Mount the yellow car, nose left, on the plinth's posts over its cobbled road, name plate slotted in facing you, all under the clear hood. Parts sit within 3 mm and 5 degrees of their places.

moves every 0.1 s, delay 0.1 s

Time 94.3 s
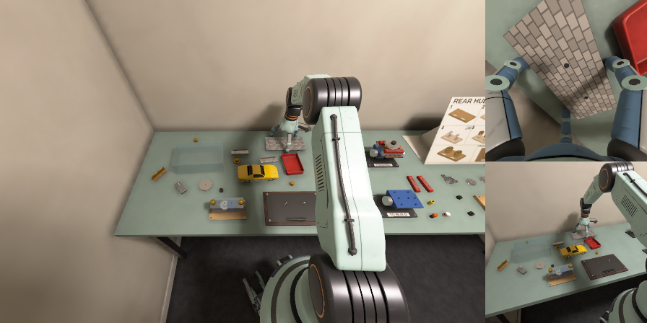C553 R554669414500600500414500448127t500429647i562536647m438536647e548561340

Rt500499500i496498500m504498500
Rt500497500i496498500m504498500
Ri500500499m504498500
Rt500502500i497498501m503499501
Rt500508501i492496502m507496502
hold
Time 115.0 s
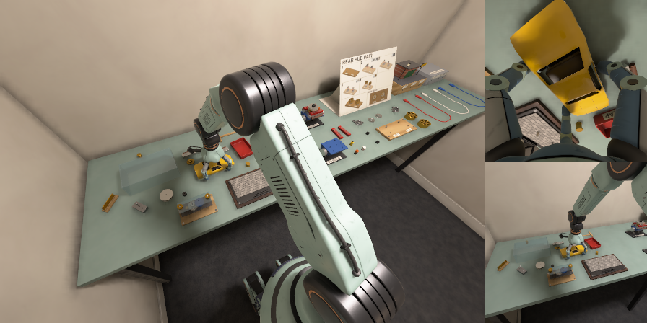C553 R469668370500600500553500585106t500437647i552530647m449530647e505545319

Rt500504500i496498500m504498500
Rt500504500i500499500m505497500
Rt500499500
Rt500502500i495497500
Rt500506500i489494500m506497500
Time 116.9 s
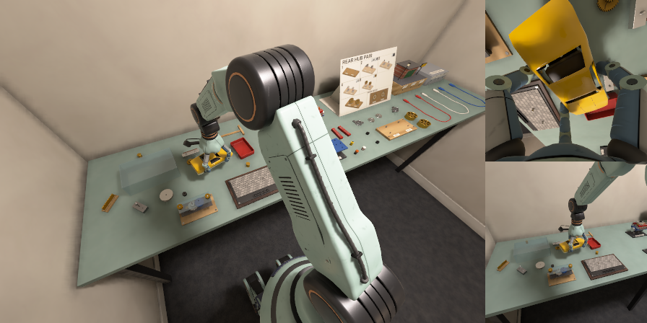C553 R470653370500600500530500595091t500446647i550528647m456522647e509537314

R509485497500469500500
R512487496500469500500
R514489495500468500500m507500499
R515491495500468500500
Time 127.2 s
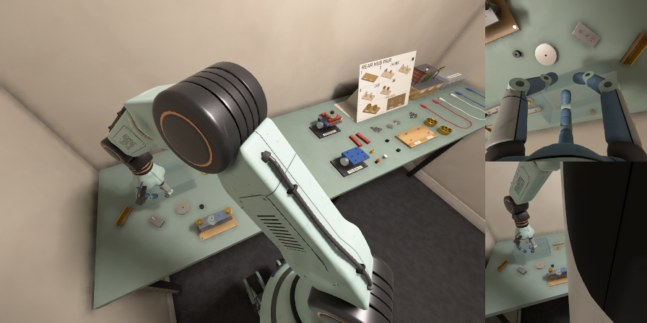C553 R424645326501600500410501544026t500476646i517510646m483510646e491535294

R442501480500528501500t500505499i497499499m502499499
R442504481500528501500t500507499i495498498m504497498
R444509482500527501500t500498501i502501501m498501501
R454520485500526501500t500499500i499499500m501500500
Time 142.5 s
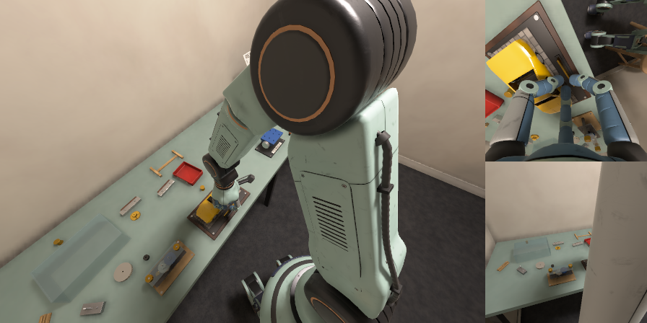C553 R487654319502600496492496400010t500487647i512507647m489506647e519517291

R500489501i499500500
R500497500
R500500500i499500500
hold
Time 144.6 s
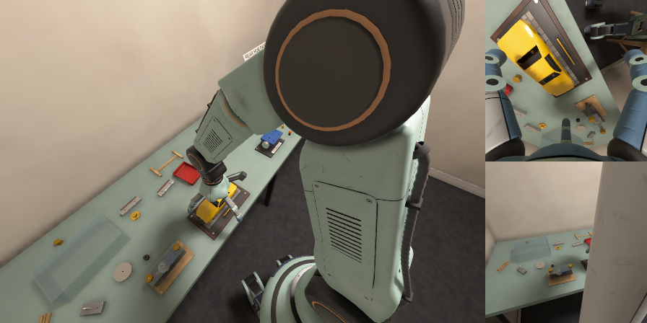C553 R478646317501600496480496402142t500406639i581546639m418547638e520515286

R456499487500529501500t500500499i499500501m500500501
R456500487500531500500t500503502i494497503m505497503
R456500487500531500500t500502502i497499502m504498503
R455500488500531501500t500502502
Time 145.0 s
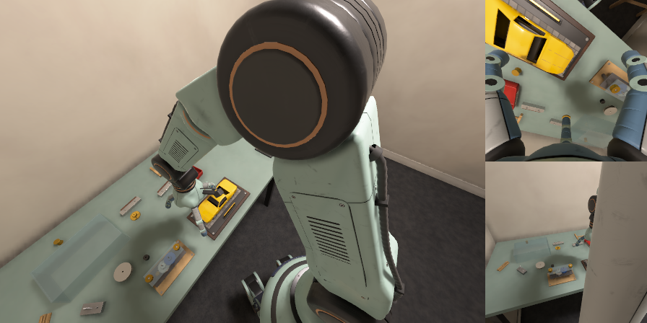C553 R459645311500600496440497420142t500408640i578545641m421546640e511518286

R455500487500531501500t500499500i499499501m502499501
R456501487500531500500t500499500i501500500m500499500
R456500487500531500500t500501501i501500500
R456500488501531500500m499501500
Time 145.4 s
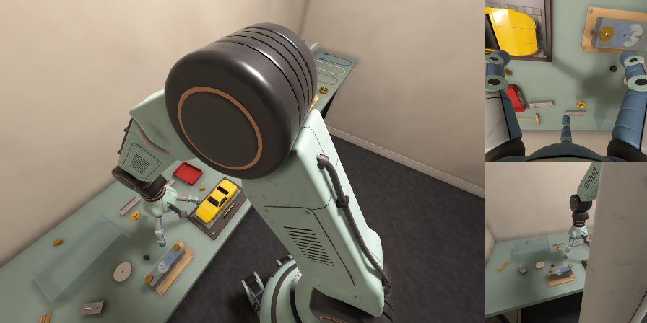C553 R439646306499600498410498456142t500407640i578545642m422545642e501523285

R456500488500531500500
R455500487500531500500
R455500487500531500500
R456501488500531500500
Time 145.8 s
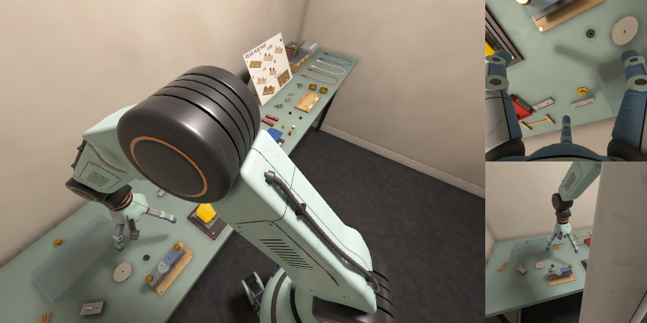C553 R419645300499600499400499501142t500409641i579546641m421546642e489531282

R456501487500531501500
R456500487500530501500
R456500488500531500500
R456501488500531500500
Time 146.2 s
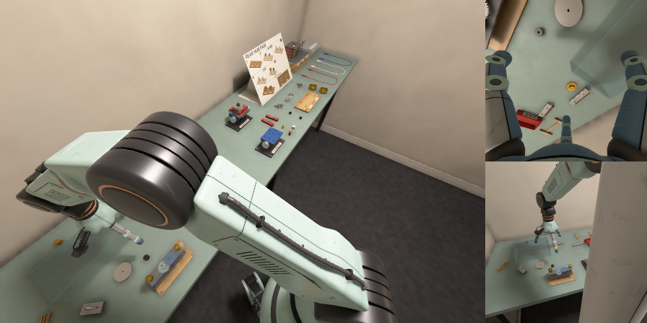C553 R400645295499600500412499547142t500409641i579546641m421546642e478542279

R457502488500530500500
R459504488500528500500
R465506490500524501500
R477510494500519501500
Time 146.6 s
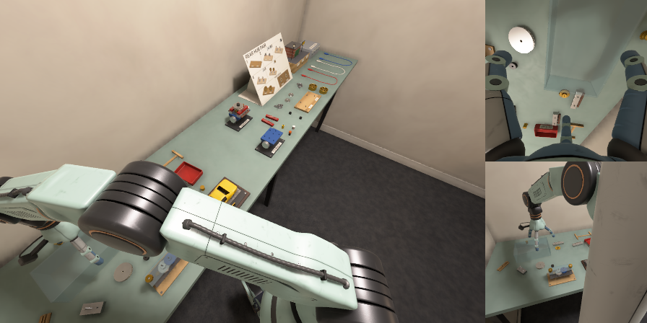C553 R382647289501600501440500580142t500409641i579546641m421546642e465559276

R490510498500512501500
R497506500500505501500
hold
hold
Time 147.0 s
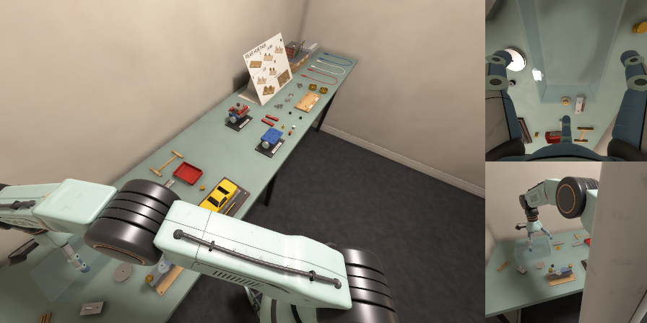C553 R378650288500600501453500588142t500409641i579546642m421546642e461568274

R498506502499500500500
R497512504
R498516504
R499516502
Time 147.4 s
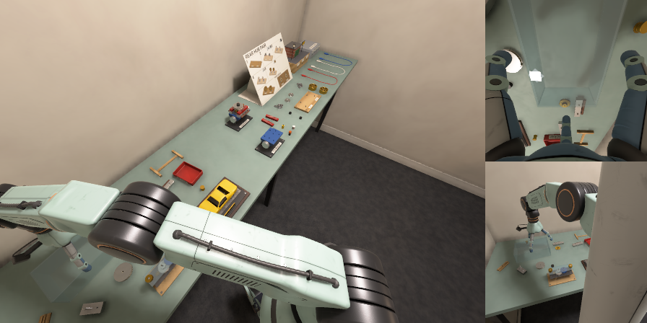C553 R377654289500600500453500588142t500409641i579546642m421546642e460571275

R500513501
R500510500
hold
R500501500
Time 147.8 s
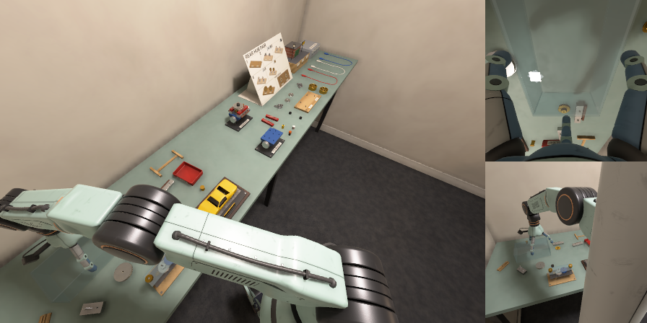C553 R377659290500600500453500588142t500409641i579546642m421546642e460574275

hold
hold
Rt500512505i488493505m511493505
hold
Rt500510504m509494504
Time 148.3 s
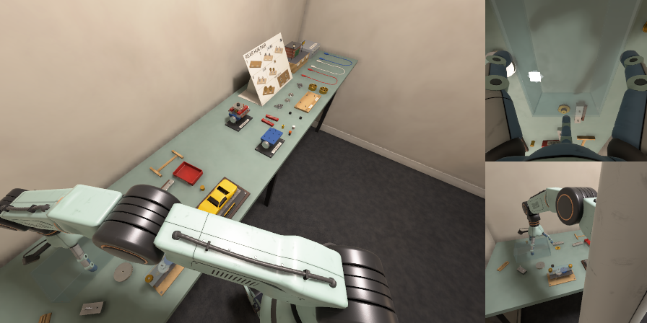C553 R377659290500600500453500588142t500412643i577544643m424544643e460574275

Rt500495498
Rt500501500i486490505m512493504
Rt500511503i476484506m522488505
Rt500520506i472482506m528484504
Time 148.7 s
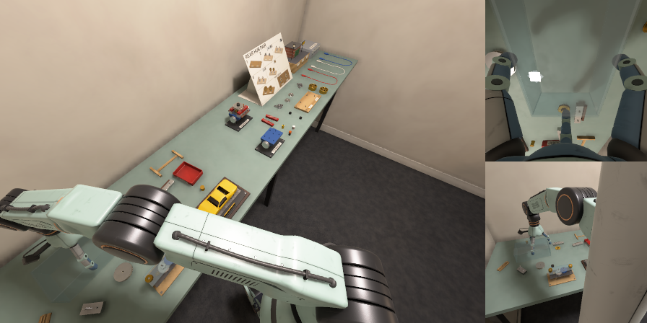C553 R377659290500600500453500588142t500414644i569541645m434538647e460574275

Ri474483505m524487503
Ri474482505m523487503
Ri475482505
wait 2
Rt500520505i475481505m499500501
Rm501500501
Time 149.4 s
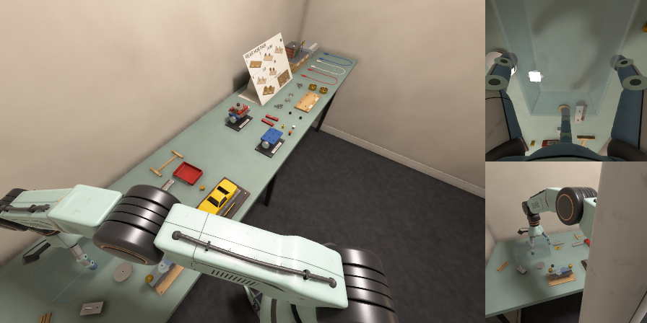C553 R377659290500600500453500588141t500415644i567540646m437535649e460574275

Rt500519505m502499502
Rt500517505i488486504
Ri489486504
Ri489485505m504498503
hold
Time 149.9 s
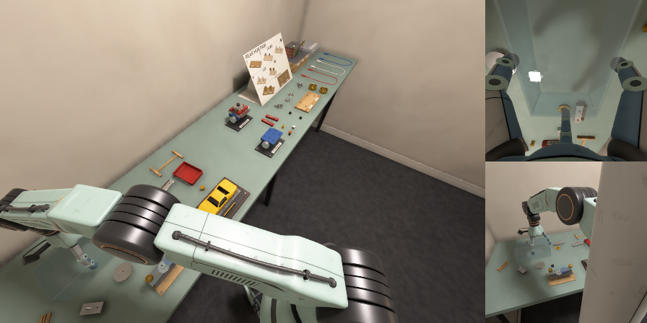C553 R377659290500600500453500588142t500418645i566543646m433538649e460574275

hold
hold
R500495500
R500487500
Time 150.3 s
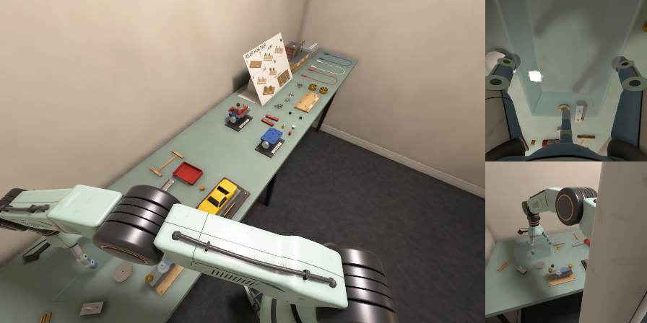C553 R377658290501600500453500588142t500419646i568544646m432540649e459575275

R499474500
R501463500
R509451504
R520448509
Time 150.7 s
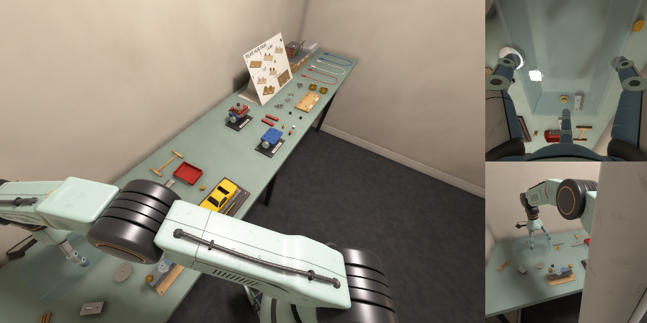C553 R378646290500600500453500588142t500419646i568544646m432539649e461570275

R535458515
R548472520499501500500
R556485523
R559493525
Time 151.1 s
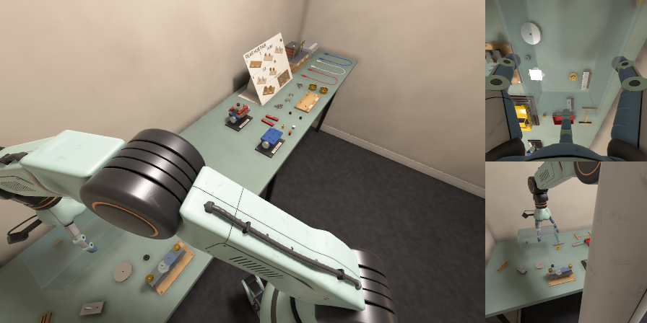C553 R394630297500600500453500589142t500419646i568544646m432539649e473547278

R559498525
R559499525500501499500
R558499525
R558499525
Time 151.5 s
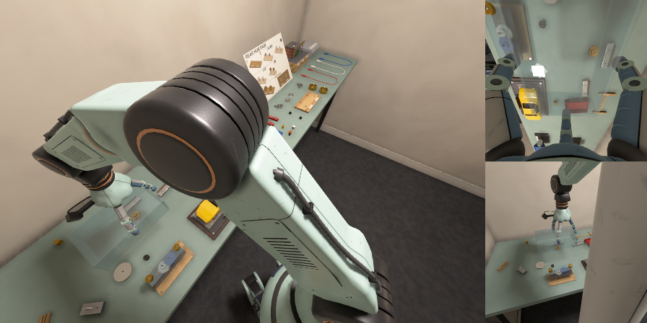C553 R420630308500600500454500589142t500419646i568544646m432539649e491529283

R558499525
R558500525
R558499525499501500500
R557499525
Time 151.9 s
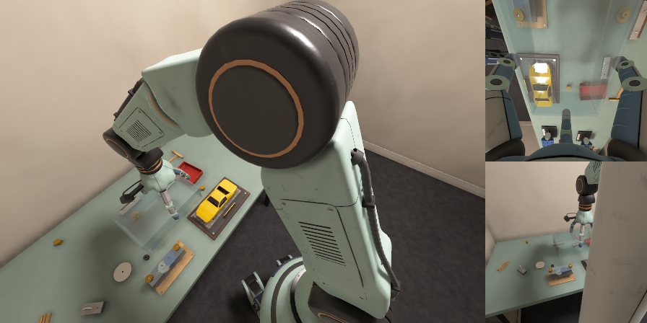C553 R446630319500600499454500589142t500419646i568544646m432539649e507520285

R557501525
R557504524
R554511523500501499500
R549519522
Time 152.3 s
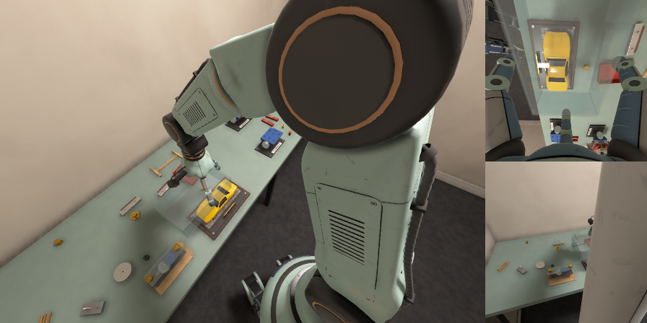C553 R471631329499600498455501589142t500419646i568544646m432539649e521514285

R534526516
R519530509
R507529503
R501527501
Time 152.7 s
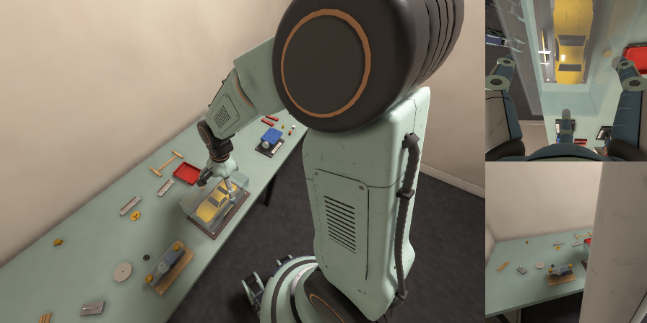C553 R484643335500600498455501589142t500419646i568544646m432539649e523516290

R500524500
R500520500
R500511500
hold
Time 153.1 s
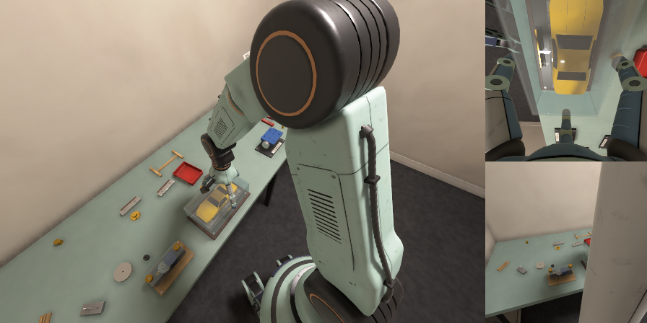C553 R484653335500600498455502590142t500419646i568544646m432539649e518520296

hold
R499501500500500499500
R499503500
R500504499
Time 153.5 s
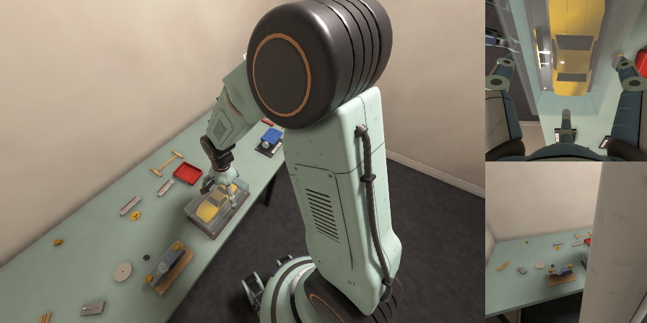C553 R483654335501600499455502589142t500419646i568544646m432539649e517521297

R500503499
R500503500
R500503500
hold
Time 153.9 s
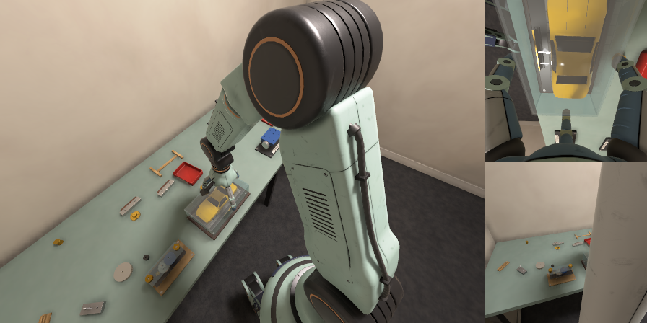C553 R484655335501600499455502590142t500419646i568544646m432539649e516522298

hold
hold
R500501500500500500500t500511503i489490504m498500498
Rt500504502i497496502m499500500
R500500500t500499500i501500500
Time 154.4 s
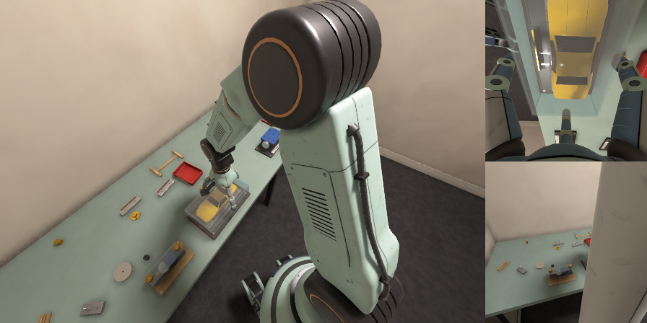C553 R484656335501600499456501590142t500419646i568544646m432540649e516522298

Rt500497500i503501500m498501499
Rt500496499i504501499m497502498
Rt500490494i510502495m489506492
Rt500491494i510501494m492505494
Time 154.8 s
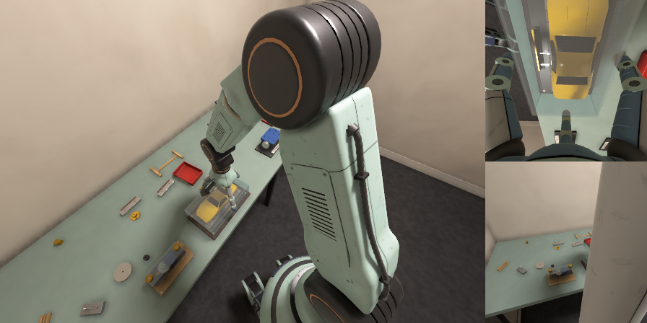C553 R484656335501600499455501589142t500415645i571546645m430541648e516522298

Rt500496497i506500497m495503496
hold
Rt500502501m499500499
Rt500501501i499499501
hold
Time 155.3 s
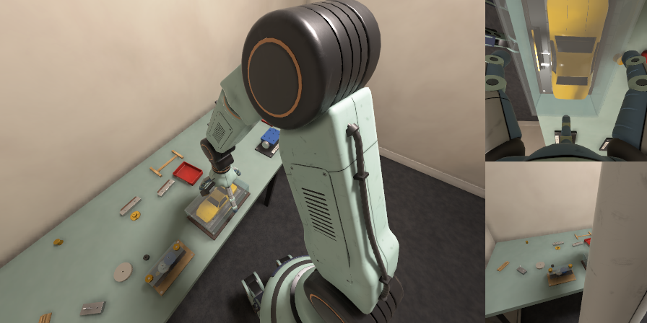C553 R484656335501600499455501590142t500409641i579546641m422545642e516522298

R500499500
R500493500
R500486500
R500476500
R500468500
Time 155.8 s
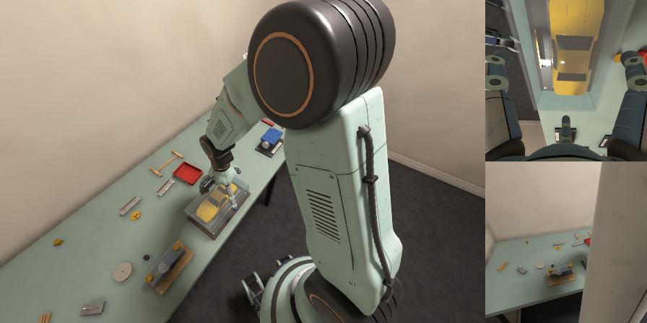C553 R484651335501600499455501590142t500409641i579546642m421545641e517520296

R500465500
R500466500
R500473500
R500482500
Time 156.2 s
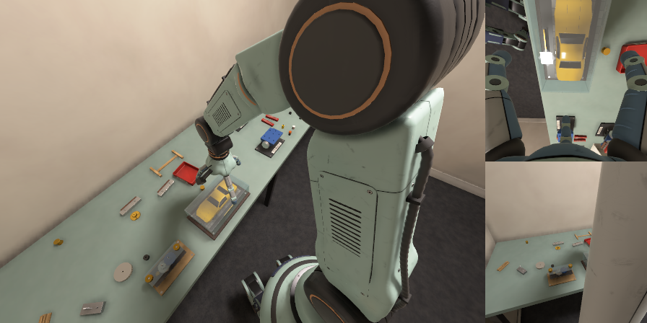C553 R483637335501600499456501590142t500409641i579546642m421545641e524515289

R500491500
hold
hold
hold
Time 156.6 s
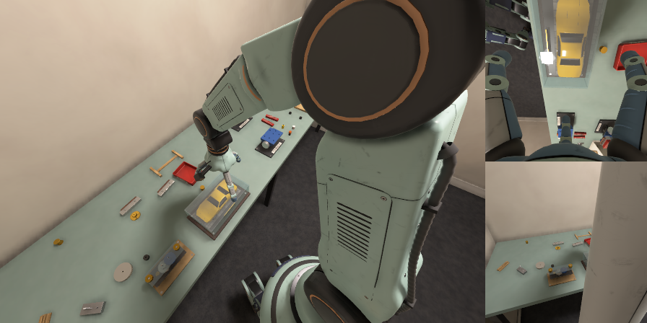C553 R484633335501600499456501590142t500409641i579546642m421545641e526513286

hold
hold
hold
hold
